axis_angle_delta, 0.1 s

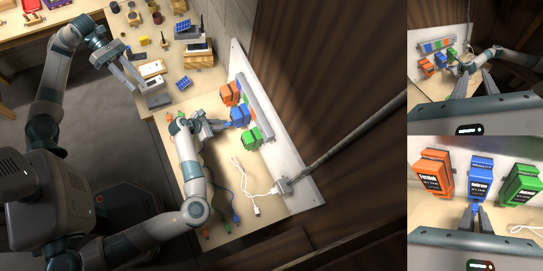R 762 117 84, 79 0 -61, 0 -100 0, 19. L 467 266 398, 38 -80 -47, -75 -56 35, 39. Base. Camera 522 -335 1278, 10 34 -93, 93 -37 -3

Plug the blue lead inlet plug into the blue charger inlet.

right position: 0.6 0.0 0.1; rotation: 0.27 -0.47 0.84 0.1; gripper: 0.0
left position: 0.0 0.0 0.0
base: 0.0 0.0 0.0
